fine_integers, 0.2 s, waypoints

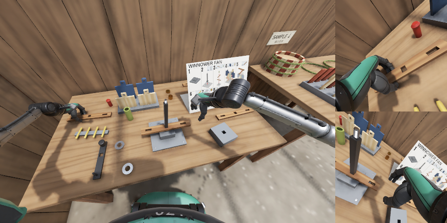R 468 -128 170, -1 6 -100, 97 23 1, 52, tips 15 13 124, 23 80 126, 7 80 126, -10 41 65, -22 39 59. L 557 544 15, 0 0 -100, -99 -17 0, 38, tips 15 -20 124, 24 -72 126, 6 -73 125, -10 -40 66, -21 -39 60. Base. Head 1 42. Camera 133 1 561, 66 1 -75, 2 -100 0
46792,-12838,17020,-19165,-24337,-648,5239,1489,1270,12448,2347,7974,12559,654,8044,12563,-968,4064,6543,-2153,3944,5924,55744,54438,1475,-23990,20283,-53,3754,1537,-1994,12442,2361,-7236,12550,585,-7259,12520,-981,-4015,6602,-2132,-3916,5955,0,0,0,152,7365

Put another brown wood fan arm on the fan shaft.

46815,-12823,17013,-19165,-24336,-643,5239,1499,1307,12449,2344,7992,12561,649,7964,12559,-971,4061,6500,-2129,3942,5899,55775,54441,1404,-23983,20282,-60,1813,1537,-2494,12442,2361,-6736,12550,585,-6759,12520,-1033,-4017,6612,-2064,-3921,5959,-4,12,1,152,7365
